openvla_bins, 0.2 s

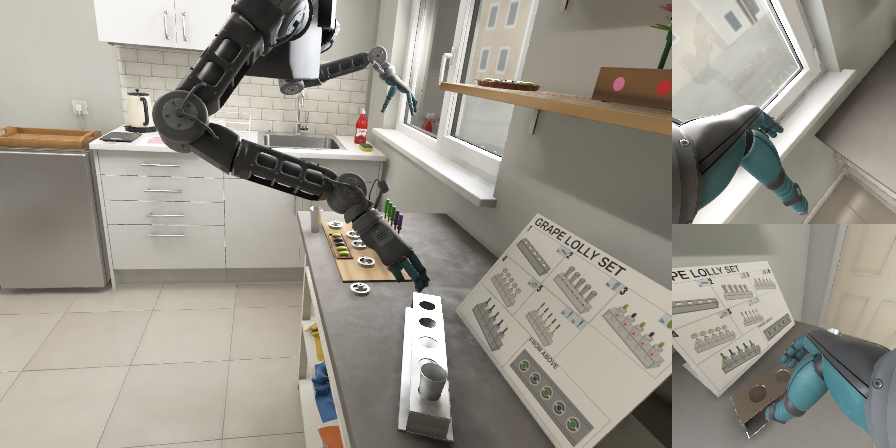R 159 109 884, 42 73 54, 42 37 -83, 70, tips 15 5 125, 24 89 126, 6 89 126, -10 40 66. L 246 -448 1624, -8 92 37, -98 -14 12, 96, tips 15 12 123, 21 -106 124, 4 -106 125, -13 -107 122. Base. Camera 553, 8 -92 -37

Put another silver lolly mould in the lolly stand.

129 113 163 121 111 135 185 128 128 128 128 128 128 128 128 128 128 128 128 128 128 128 128 128 128 255 128 128 128 128 128 128 128 128 128 128 128 128 128 128 128
